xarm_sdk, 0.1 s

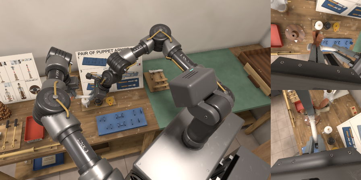R 584 7 219, 42 41 -81, 74 -67 5, 14. L 643 70 248, -4 -14 -99, -67 -73 13, 2. Base. Camera 49 292 1047, 38 -47 -80, -73 -68 5
right.set_servo_cartesian([583.8, 7.4, 219.2, 176.8, -35.8, 49.8])
right.set_gripper_position(106)
left.set_servo_cartesian([642.8, 70.4, 248.0, 172.3, -3.8, -41.9])
left.set_gripper_position(17)
base.move(0.0, 0.0, 0.0)

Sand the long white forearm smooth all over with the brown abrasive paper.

right.set_servo_cartesian([583.1, 5.1, 217.3, 176.8, -35.8, 50.0])
right.set_gripper_position(0)
left.set_servo_cartesian([642.8, 72.0, 247.8, 172.0, -3.9, -41.8])
left.set_gripper_position(0)
base.move(0.1, 0.0, -0.1)
